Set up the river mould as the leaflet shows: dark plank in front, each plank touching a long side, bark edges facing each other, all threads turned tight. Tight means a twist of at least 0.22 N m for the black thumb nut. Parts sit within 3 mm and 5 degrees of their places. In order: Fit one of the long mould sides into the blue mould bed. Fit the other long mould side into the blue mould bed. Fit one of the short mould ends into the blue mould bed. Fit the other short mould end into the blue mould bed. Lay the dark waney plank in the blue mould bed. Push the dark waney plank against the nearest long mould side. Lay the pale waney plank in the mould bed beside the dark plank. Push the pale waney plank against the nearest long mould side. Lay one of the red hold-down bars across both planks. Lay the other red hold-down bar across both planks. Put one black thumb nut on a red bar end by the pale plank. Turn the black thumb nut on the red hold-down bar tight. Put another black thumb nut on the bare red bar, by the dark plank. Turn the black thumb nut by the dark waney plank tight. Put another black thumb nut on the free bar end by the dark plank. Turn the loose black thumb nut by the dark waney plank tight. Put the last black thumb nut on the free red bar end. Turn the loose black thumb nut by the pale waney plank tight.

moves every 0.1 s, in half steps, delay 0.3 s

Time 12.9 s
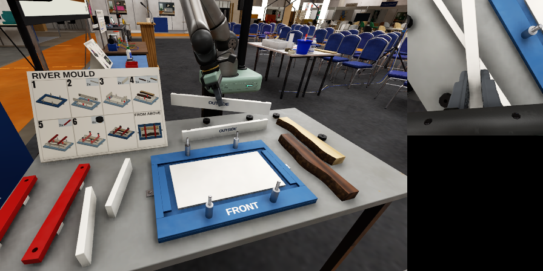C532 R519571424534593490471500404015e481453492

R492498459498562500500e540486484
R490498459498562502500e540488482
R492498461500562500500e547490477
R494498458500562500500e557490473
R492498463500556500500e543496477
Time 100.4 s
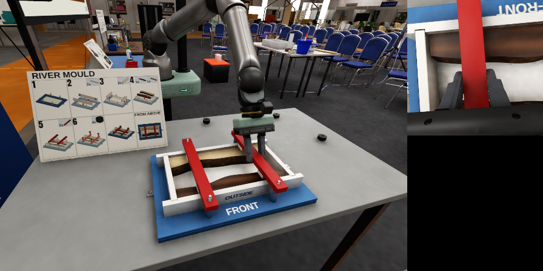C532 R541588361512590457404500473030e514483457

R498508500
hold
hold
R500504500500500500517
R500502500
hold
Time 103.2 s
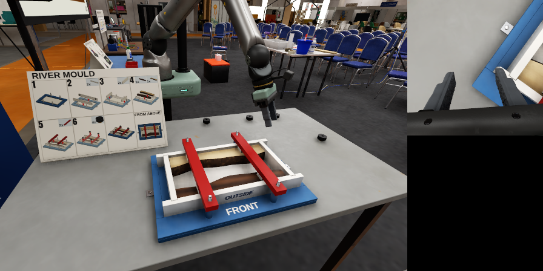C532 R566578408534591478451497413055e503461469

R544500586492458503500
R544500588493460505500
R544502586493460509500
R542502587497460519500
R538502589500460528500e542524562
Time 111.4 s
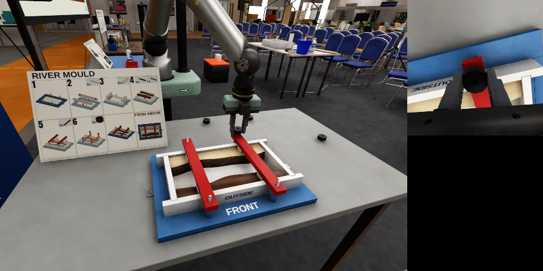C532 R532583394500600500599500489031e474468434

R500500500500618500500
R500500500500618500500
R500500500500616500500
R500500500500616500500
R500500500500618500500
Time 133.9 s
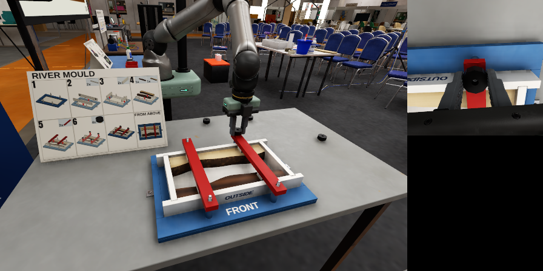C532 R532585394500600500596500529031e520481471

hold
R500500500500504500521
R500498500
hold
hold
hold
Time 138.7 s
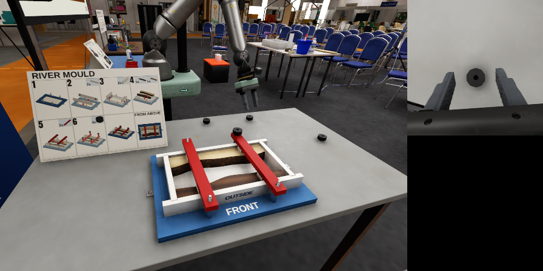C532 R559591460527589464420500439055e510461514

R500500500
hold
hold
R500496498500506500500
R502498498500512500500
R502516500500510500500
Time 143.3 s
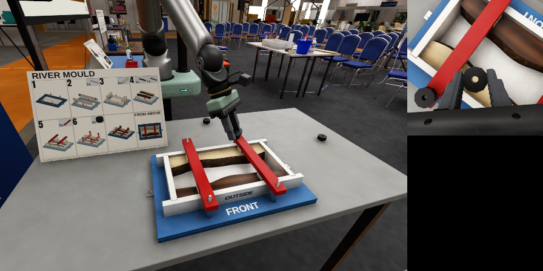C532 R524574366538589477448500414031e449467428

R462502397500486500500
R462504399498486500500
R464506408498488500500
R470508420498490500500
R479514444
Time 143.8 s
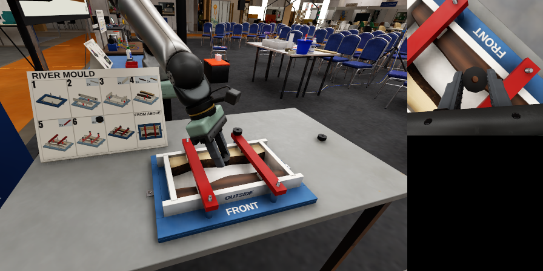C532 R513575337542589483461501408031e441489414

R490520473500498500500
R497516490
hold
R500502500498500500500
hold
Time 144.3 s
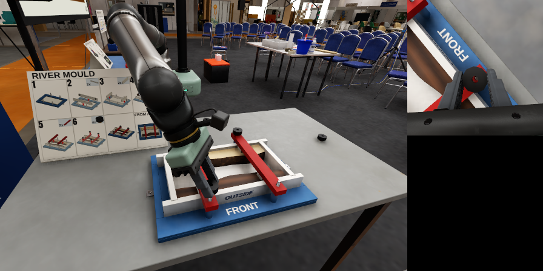C532 R506578322543589486467501406031e444504409

hold
hold
hold
R502504500
R502510500
R500512500
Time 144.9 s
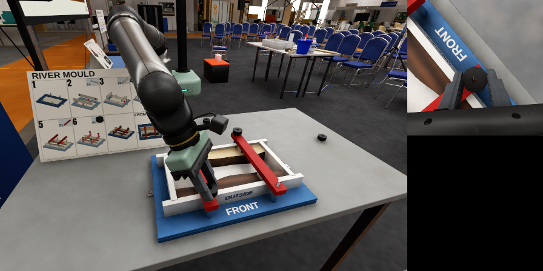C532 R506579322543589485467500406031e444504410

R500512500
R500512500
R500512500
hold
R500504500
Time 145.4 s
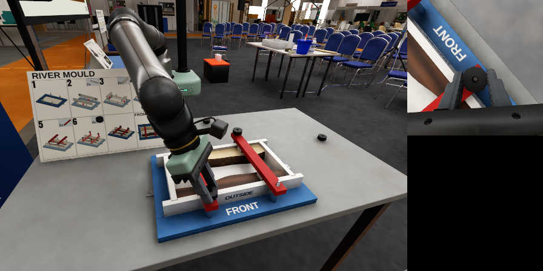C532 R507582322543589485467500406031e444506409

hold
hold
R502502498500544500500
R500502498500590500500
R500502498500604500500
R498504500502604502500
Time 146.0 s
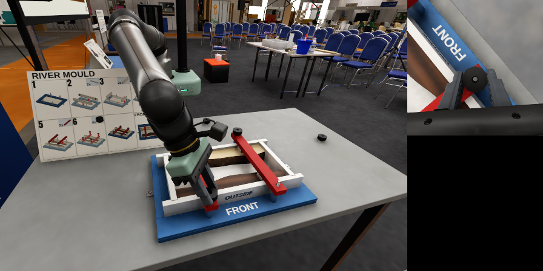C532 R507582321540589480455500411031e444502410

R498504500502604502500
R496504501502604500500
R496502501502608500500
R496502501500614500500
R498502502500598500500
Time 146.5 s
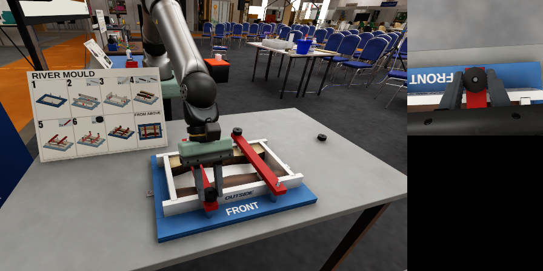C532 R506582321505589455401500489031e473487421

R500500502500554500500
R500502502500498500521
R502502500500438500500
R502500498500400500500
R502500500500390500500e385442473
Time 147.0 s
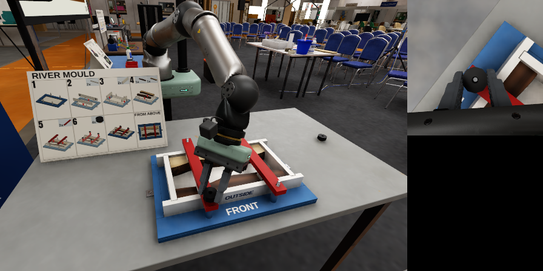C532 R505583321478589460412500548049e488498424

R504500501502390498500
R506498501502390498500
R504496501500392498500
R504496499500392498500
R500498498500394498460
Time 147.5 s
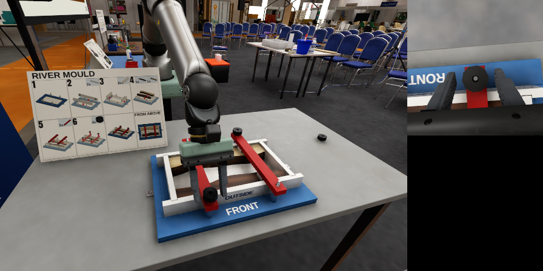C532 R506583321520590460412499453052e459488416

R496500501500426498460
R496500501502472498460
R498500500502526500490
R498500500500574500490
R498502500500600500490
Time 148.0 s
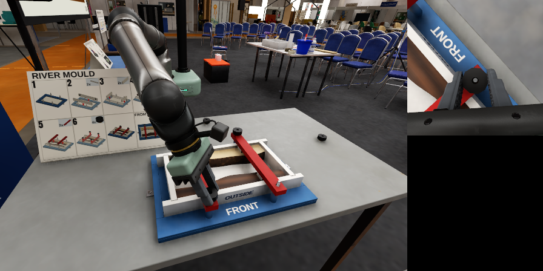C532 R507583321542589485466500406031e444506409

R496504501502606500500
R494504503502604500500
R494504503502606500500
R494502503502608500500
R495502505502614500500
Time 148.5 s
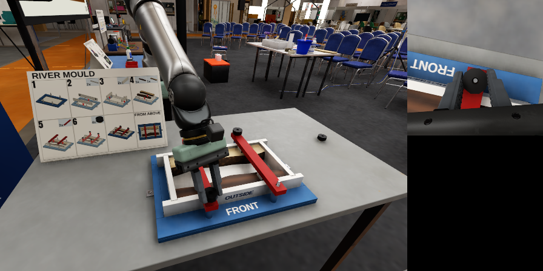C532 R506583321516589457407500463031e463487418

R497502505500610500500
R501500506500570500500
R503500504500516498521
R502502502500454498500
R502502502500408500500
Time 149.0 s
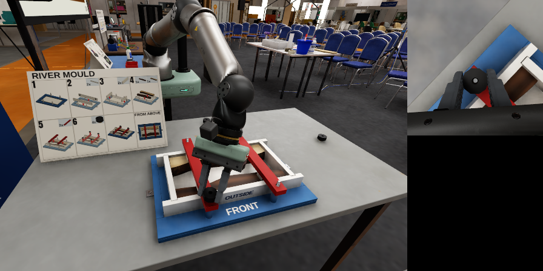C532 R505583321476589461414499551031e488500423

R500498502500392500500
R504500501502390498500
R506500499502392498500e353504454
R504498499500392498500
R502496500500392498500
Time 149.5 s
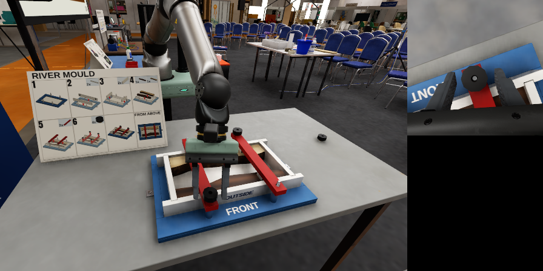C532 R506583321509590456402499478052e470487420

R500494498500392498500
R498498498500414498460
R496502501502458498460
R500502502502510498460
R500500498500562500500
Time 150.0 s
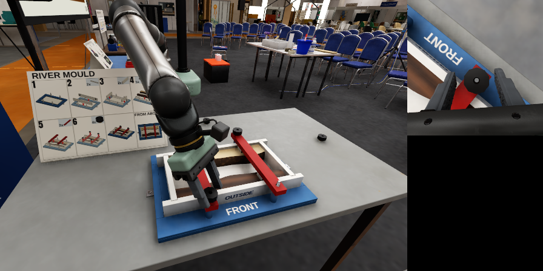C532 R507582321541589482462499407052e444504410

R498500498500594502500
R498502500500602500490
R498502500500602500490
R496502501500604502490
R496500501500606500500
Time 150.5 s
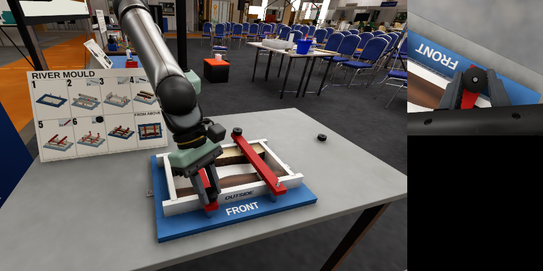C532 R506583321527589463419500442031e453491415

R496500501500610500500
R496500503500614500500
R499498504500582500500
R501498504500532500521
R500500500500472500500
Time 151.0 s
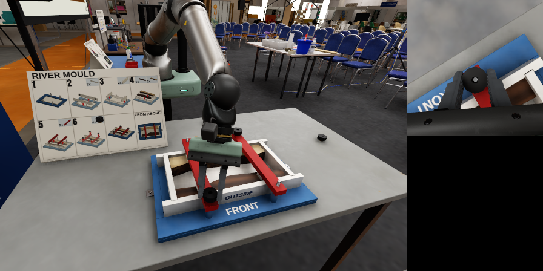C532 R505583321482589458408500540031e487496424

R502500500500418500500e440430493
R502500500500392500500
R504500501502388500500
R506502501502390500500
R504500499500392498500
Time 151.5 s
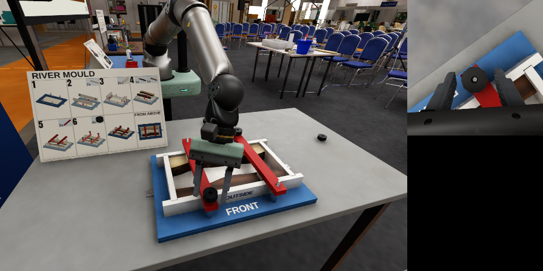C532 R505583321498589455400500505052e477489422

R502498500500392498500
R502496500500392498500
R498498500500402498500
R496502501502444498500
R498502500502482498500
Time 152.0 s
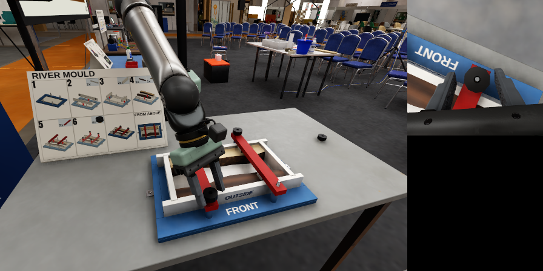C532 R507583322537589474445499417052e446498411

hold
R498502500
R500502500500510500460
R502500498500550502460
R500500498500588502460
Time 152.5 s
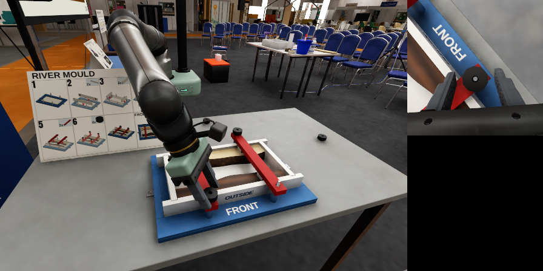C532 R506583322543589485467500406052e443506409

R500502498500602500490
R498502498502604500490
R498502500502604500490
R496502501500606500500
R496502501500608500500
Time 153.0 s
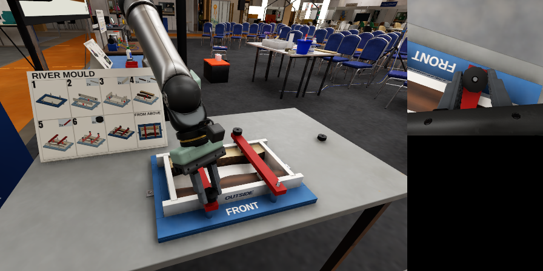C532 R506583321521589460412500453032e459489416

R496500501500614500500
R498500500500594500500
R500500500498548500500
R500500498498490498521
R500500498498432498500
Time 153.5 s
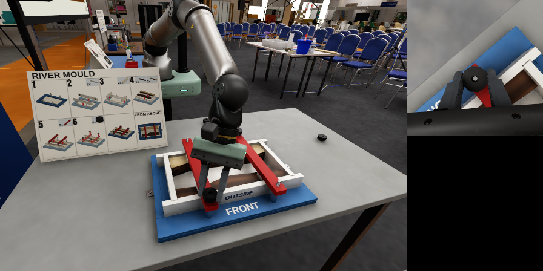C532 R505583321478589461412499548031e488499423

R502502498500398500500
R504500501500390500500e382448471
R506502501500390500500
R506498501500390498500
R506498501502390498500
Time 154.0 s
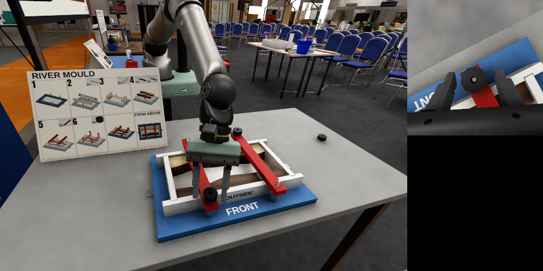C532 R506584321504589455400499491052e473488421

R502496500500392498500
R500498500500396498460
R498500500500430498460
R498502500502476498460
R498502500500532500500
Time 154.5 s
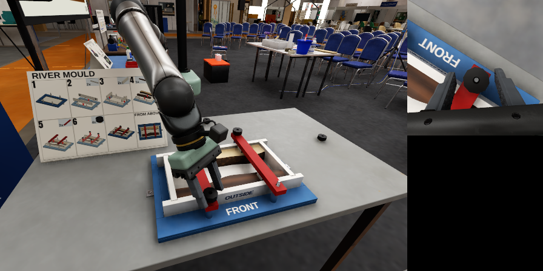C532 R507583321540589480456499410040e444502410

R498504498500578500500
R498504500502600500500
R496504501502604500500
R496506503502604500500
R494504503502606500500
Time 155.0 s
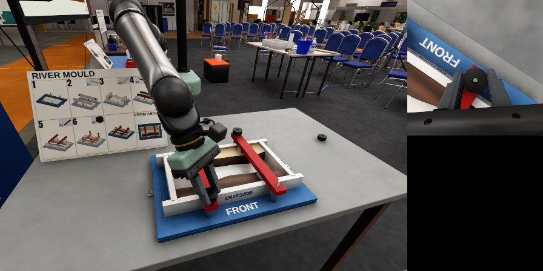C532 R507583321530589466426499432031e450493413

R494504503502608500500
R494504503502614498500
R497504505502606498500
R499502504500564498500
R501502504500510498521
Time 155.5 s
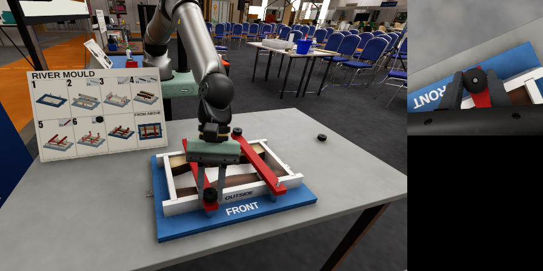C532 R505583321487589456404500527031e484493423

R502504502500450500500
R504502499500406500500
R502500500500390498500
R504500501502390498500
R506498501502392498500e353506454
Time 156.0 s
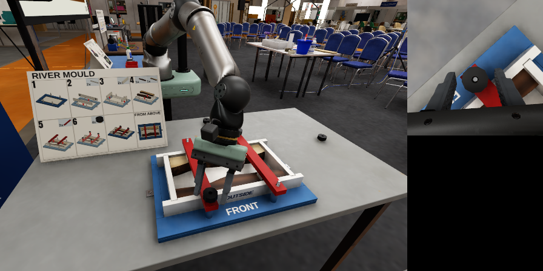C532 R505583321491589456401499517052e482491423

R504498501500392498500
R502496498500392498500
R502496498500392498500
R498498500502418498460
R496502501502462498460
